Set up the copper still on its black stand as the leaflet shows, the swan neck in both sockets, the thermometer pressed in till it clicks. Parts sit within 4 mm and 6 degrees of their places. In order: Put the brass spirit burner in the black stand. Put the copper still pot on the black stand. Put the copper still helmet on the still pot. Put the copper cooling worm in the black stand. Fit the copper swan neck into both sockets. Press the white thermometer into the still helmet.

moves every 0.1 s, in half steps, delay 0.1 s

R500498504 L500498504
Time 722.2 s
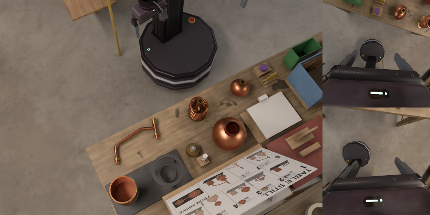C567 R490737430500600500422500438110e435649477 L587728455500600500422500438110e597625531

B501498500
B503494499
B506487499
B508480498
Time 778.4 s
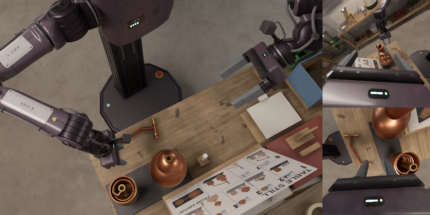C567 R466765317532595502523495403047e379684347 L540672335423553464492547588110e588662434

R505556584494474522500
R503556582494476522500
R502560574494478522500e580498450
R502566564494480518500e584504453
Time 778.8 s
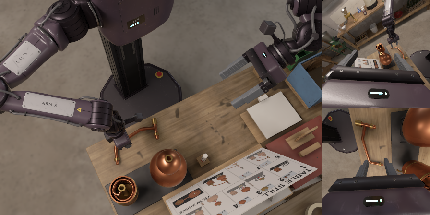C567 R467779337512599502545497411047e390684339 L540672335423553464492547588110e588662434

R502570548496486512500
R500570532498492508500
R500558516500496504500
R498542506e512534498
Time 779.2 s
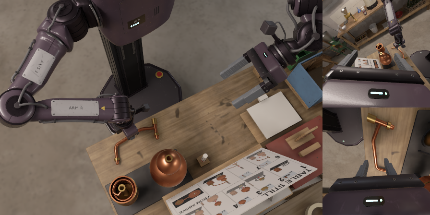C567 R467795348501600500555499416047e405688331 L541672335423553464492547588110e588662434

R498520502e500528504
Re502508502
R500498502
hold
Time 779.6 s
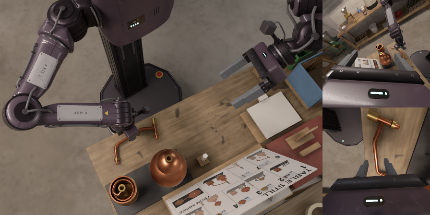C567 R467801349500600500555500417047e406692331 L540672335423553464492547588110e588662434

hold
hold
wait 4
R500500500
hold
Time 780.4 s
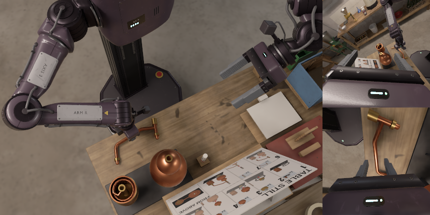C567 R467801349500600500555500417047e406692331 L540672335423553464492547588110e588662434

hold
hold
R498512502
R498526502
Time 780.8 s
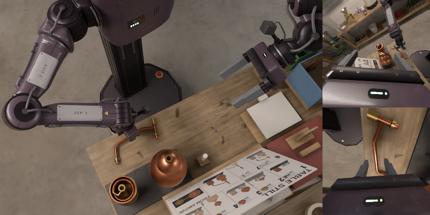C567 R467801348500600500555500417047e406692331 L541672335423553464492547588110e588662434

R498534502498500502500
R498538502
R498534500
R498526502
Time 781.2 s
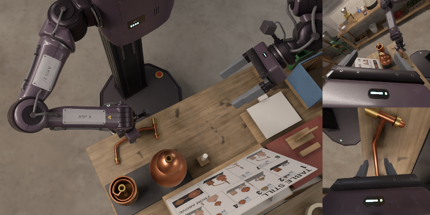C567 R467810348499600500556500417047e409696330 L541672335423553464492547588110e588662434

R498514502
hold
hold
R498498504500498500460
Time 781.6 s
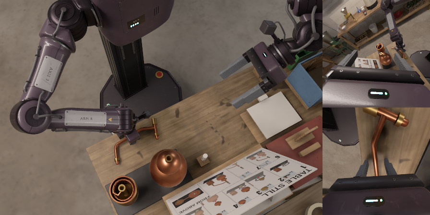C567 R467812348500600499555500417047e410698330 L540672335423553464492547588110e588662434

R498498502500498500460
R500498502500500500460
hold
hold
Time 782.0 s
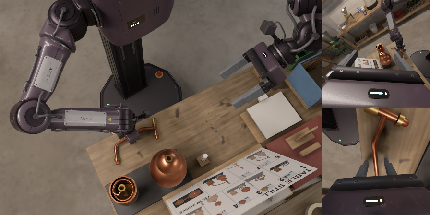C567 R467812348500600500556500417043e410698330 L541672335423553464492547588110e588662434

R500500502500500500464
hold
hold
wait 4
R500478502 L498514516496498498460
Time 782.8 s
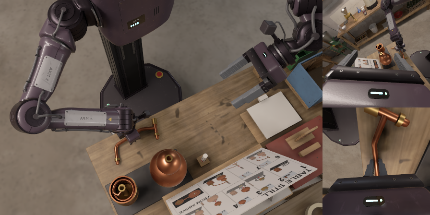C567 R467812348500600500556500417013e410698330 L541672335423553464492547588110e588662434

R506452504502502498500 L496532528492496494460
R522428508512506492500 L496552546490496492460
R538412512522508488500e474464506 L494564558486494490500
R550406514528510484500e480464506 L494574562484492488500
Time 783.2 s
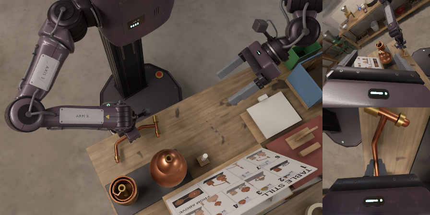C567 R469803349502600504554502416013e406694331 L540679340426554460492552585110e594669441

R554406514532510484500 L494576562484492486460e523546586
R554408512532510482500 L492574560486494486462e515534584
R554408512532512482500 L492568556486494486500
R554406514532512482500 L494554542490496490500
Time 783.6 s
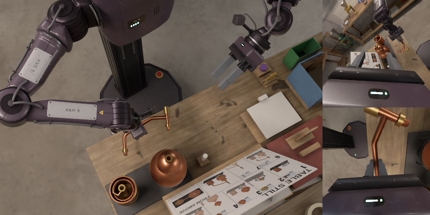C567 R480783352516596525549515414013e401687333 L539695353434556449492562578058e599680461

R554406514532510482500 L496534528494498494500
R554406510532510482500 L498518514
R554406510532510482500 L498506506
R554404512532512482500e498492500 L498500502500500500500
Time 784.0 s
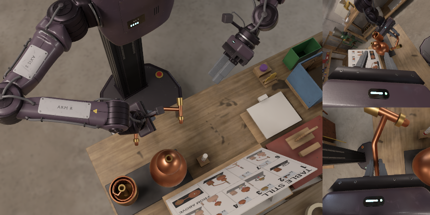C567 R492762354531584545544529415013e398685334 L538704360439556444494567574049e599684470

R552404514532512482500e498492500
R550406512530510482500 L498496504
R548412510528510482500
R538432508524508486500
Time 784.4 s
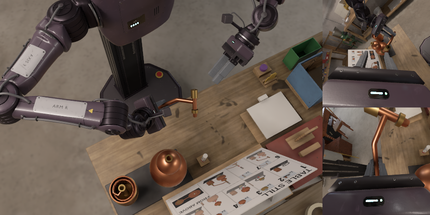C567 R503743356544568558542542420013e398684334 L538704360439556444494567574049e599684471

R524454504516506492500
R510476504508502496500
R502490504
R500498502500500498500
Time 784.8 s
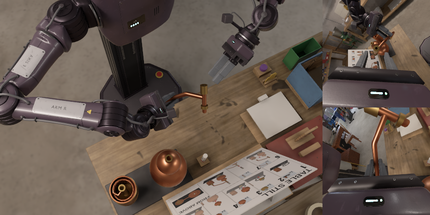C567 R510730357552555566542551425013e398685334 L538704360439556444494567574049e599684471

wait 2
R498498502
L500500502
R496498502 L502498502
L500498502
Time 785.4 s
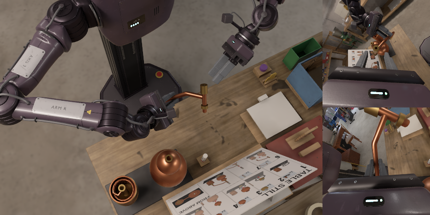C567 R511730357552554566542551425013e398685334 L538704360439556444494567574049e599684471

hold
hold
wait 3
L490508494
L478516484498500498500
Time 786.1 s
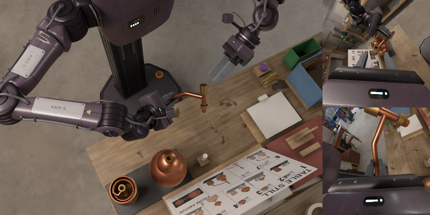C567 R510730357552554566542550425013e398685334 L538704360439556444494567574049e599684471

L472520478
L470520476
L474518480500500498500
L478516486
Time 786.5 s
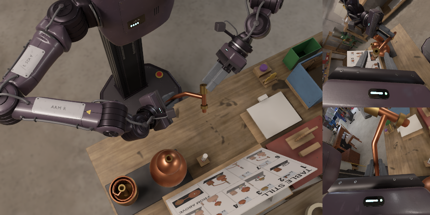C567 R510730357552554566542550425013e398685334 L533708355439556444495568574049e600685464

R500498504 L488508494
hold
L500498502
L500498502498500500460
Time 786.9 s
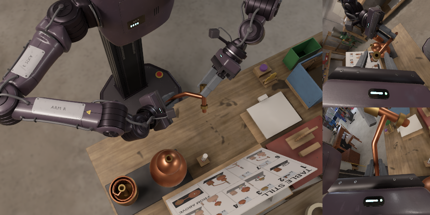C567 R510730357552554566542550425013e398685334 L530711352440557444495567574049e600685461

L498498502498500500460
L498498502500500500460
hold
L500500504500500500463
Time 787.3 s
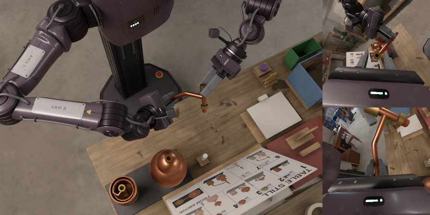C567 R510730357552554566542550425013e398685334 L530711352440556444495568573038e600685461

hold
L500498502
hold
hold
hold
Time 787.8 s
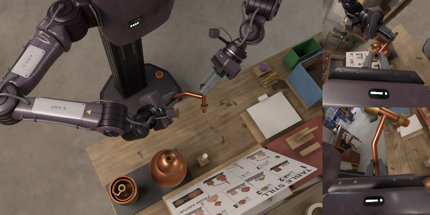C567 R510730357552554566542550425013e398685334 L530711352439556444495568573022e600686461

hold
R498500504500500500529
hold
R498498502
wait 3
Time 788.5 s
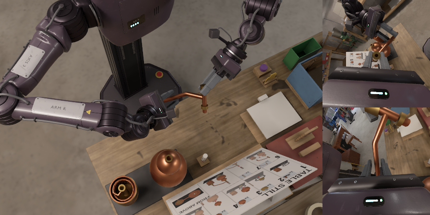C567 R510730357552554566542551425034e398685334 L530711352440557444495568573022e600685461

L498498504
hold
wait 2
R488488488
R476474476
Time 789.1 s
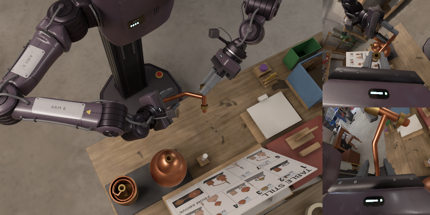C567 R510730357552554566542551425042e398685334 L530711352440557444495568573022e600685461

R468458472
R464448480 L498498502
R452438506 L494500494504494504500
R438434536 L488502482508488506500
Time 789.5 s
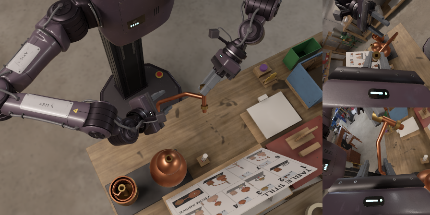C567 R504722351553554566542550425042e393683337 L530711352440557444495568573022e600685461

R430434548 L480504472512482510500
R428434550 L474506462516476512500
R430436548 L474508456518472514500
R434442546 L474508454518470514500e486492440
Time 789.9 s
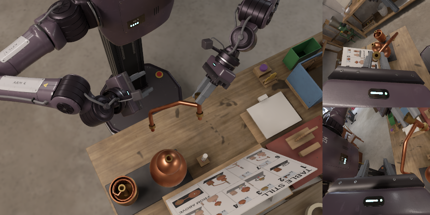C567 R487706361553554565542550424042e380683346 L525712344444559441478558578022e599686452

R450454538 L474508456518470514500
R466468528 L474506458518472514500
R484482516 L476508458518472514500
L476508458518472514500
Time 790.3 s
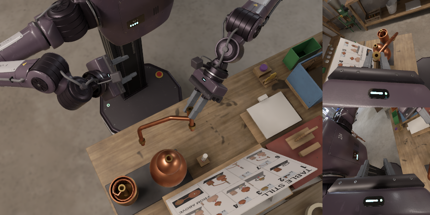C567 R477697368553554565542550424042e372685355 L519715334452562438455543578022e595685439

L474508458518470514500
L474508458518470514500
L474508460518472514500
L474506460518472514500
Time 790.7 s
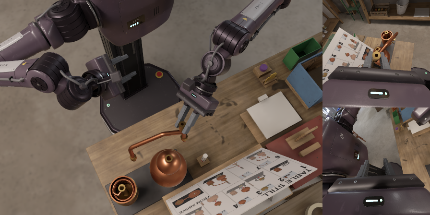C567 R477697368552554566542551425042e371685356 L514717323460567437434526570022e589684425

L474506460518472514500
L474508460518472514500
L474508460518472514500e452488450
L476508464516474514500
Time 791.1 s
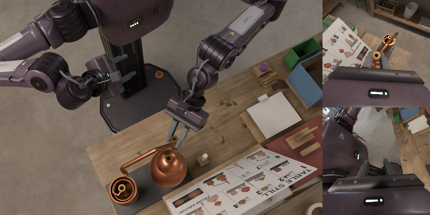C567 R477697368552554566542551425042e371685356 L507720313466572439418509557022e580683413

L484516476510482510500
L492522490506490506500
L498516500
hold
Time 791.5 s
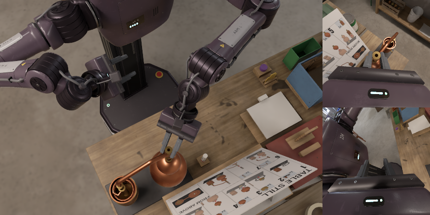C567 R477697368552554566542551425042e372685356 L504724308469575441411500547022e572682406

hold
hold
hold
L500496502
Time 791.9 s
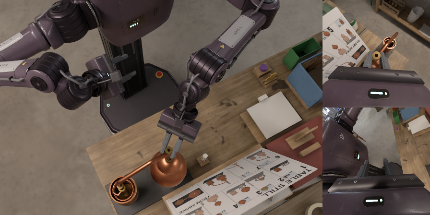C567 R477697368552554566542551425042e372685356 L504724308469575441412500547022e572683406

hold
R502498504
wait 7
L502496506
hold
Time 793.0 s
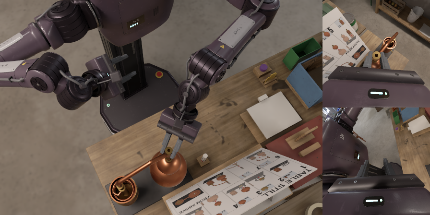C567 R477697368552554566542551425042e372685355 L504724308469575441412500547022e572683406

hold
hold
L502500502498498500500
L502502500
L502502502
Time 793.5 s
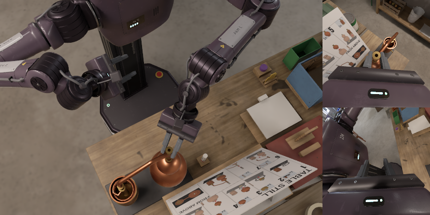C567 R477697368552554566542551425042e372685355 L505724308470575441411500546022e572683406

L502504502
L502508504
L500512504
L500514504
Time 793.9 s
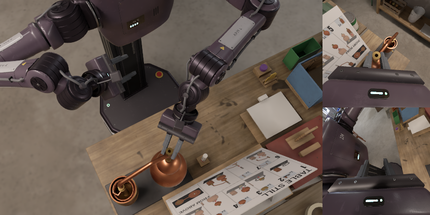C567 R477697368552554566542551425042e372685355 L505726308470575441411500546022e573684406

L500514504
L500510504
L502508504
hold
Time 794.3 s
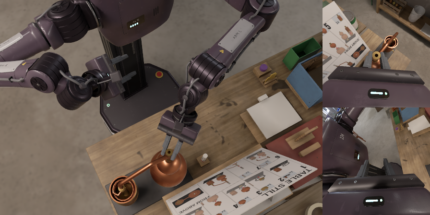C567 R477697368552554566542551425042e372685355 L505730308470575441411500546022e573686406

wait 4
L500500502500500500516
L500498502
R502498504
hold
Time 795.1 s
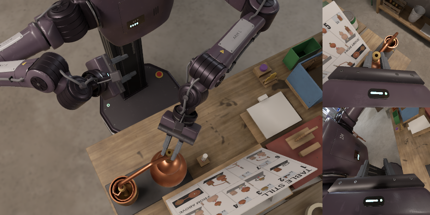C567 R477697368552554566542551425042e372685355 L505730308469574441411500546022e573686406

hold
hold
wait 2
L506484516
L514468528
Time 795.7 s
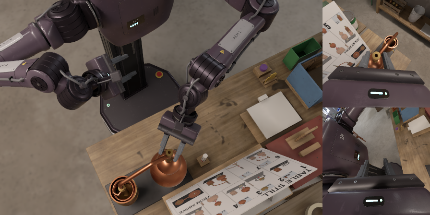C567 R477697368552554566542551425042e372685355 L505730308470574441411500546038e573686406

L518454534
L520456538500500500504
L532494532500502500500e526498526
L546540524500504500500e534520536
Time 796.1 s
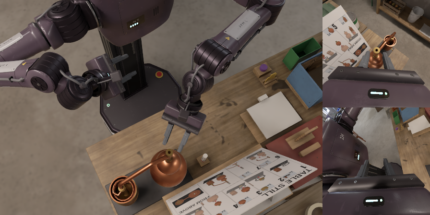C567 R478696368552554566542551425042e372685355 L508721314470574440411501546038e577683411

L554568522
L556578522500504502500
L556578524
L554578524500504500500
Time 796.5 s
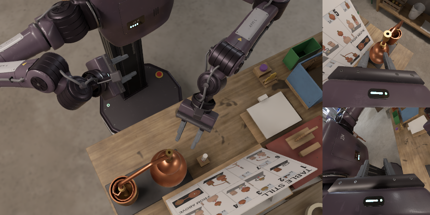C567 R478697368553554566542551425042e372686355 L518732318468574441412500548042e585690420

L552580524500506500500
L554580524e518532542
L556580522498504500500e516528542
L554578522e510528532
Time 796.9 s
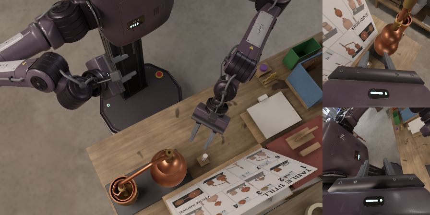C567 R477696368553554566542551425042e372685355 L531752323466574443414500551042e591699430

L546582518500502500500
L538580510500502500500
L522578502500502500500
L508574494
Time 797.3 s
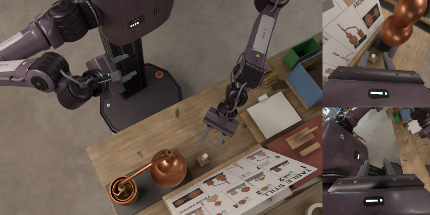C567 R478697368552554566542551425042e372685355 L542771326464574443415500553042e592705436

L500558492
L498540494
L496518498
hold
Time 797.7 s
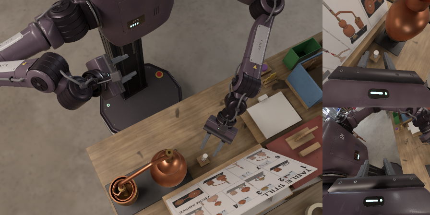C567 R478697368552554566542551425042e372685355 L543784324464574443416500554042e589712433

L500498502
hold
hold
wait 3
L498512498
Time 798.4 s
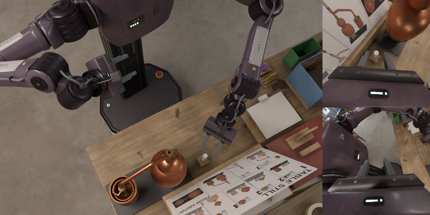C567 R478697368552554566542551425042e372685355 L542785324464574443415500553042e589712433

L494526494
L492534492500502500500e484510478
L492536490
L492534490
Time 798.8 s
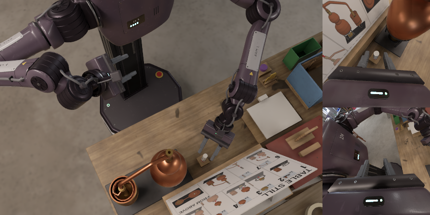C567 R478696368552554566542551425042e372685355 L541791322464574444416500554042e587714431

L494528494
L498512498
L500502502
hold
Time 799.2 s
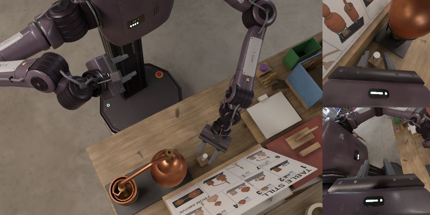C567 R478697368552554566542551425042e372685356 L540796320464574444416500554042e584717428

L500498504500500500460
L500498502500500500460
L502498502500500500460
L500498502500500500465
hold
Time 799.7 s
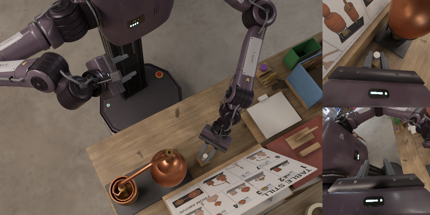C567 R477697368552554566542551425042e372685356 L540796320464574444416500554018e584717428

hold
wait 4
L502478504
L502458504
L500442502
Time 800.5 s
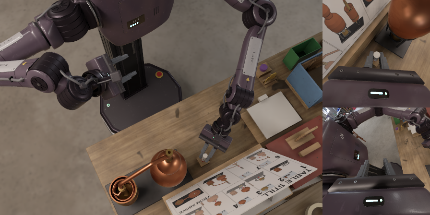C567 R478697368552554566542551425042e372685356 L540795321464574444416500554017e584716428

L498434502
L492424500500502502500e512464496
L486418498500504502500
L480414496500506500500
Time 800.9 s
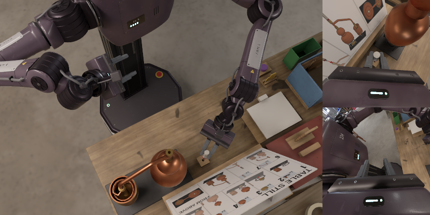C567 R478697368552554566542551425042e372685356 L539780320463574444416500554017e587710429

L474408494500506500500
L470404490500508500500
L466402490500510500500
L464402490500510500500e490452472
